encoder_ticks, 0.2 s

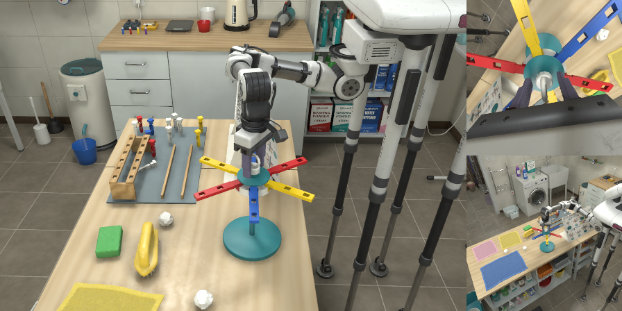R joints -2 104 -78 91 -76 102 -45, 586 399 1120, 1 0 -100, 63 78 0, 50. Torso joints 686. Base. Camera 685 1244 1741, -5 -82 -57, -100 6 -1
2026,3232,1164,3080,1186,3207,1531,50,686,0,0,2048

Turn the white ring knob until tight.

2027,3241,1156,3079,1194,3198,1272,50,685,0,0,2048
